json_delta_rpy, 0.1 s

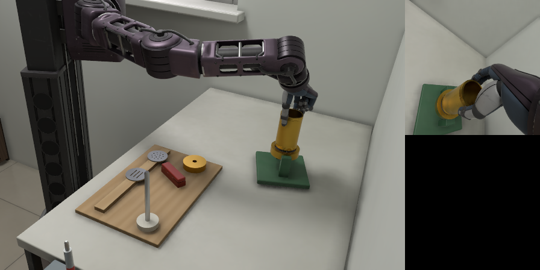R 584 -377 163, 0 0 -100, 65 76 0, 47, tips 13 9 105, 20 69 105, 5 69 105, -9 35 47, -18 35 43. Base. Camera 335 -1200 569, 4 87 -49, 100 -1 6

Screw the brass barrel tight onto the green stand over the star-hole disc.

{"arm": {"position": {"x": 0.1, "y": 0.1, "z": -2.3}, "grip": 0.40}}
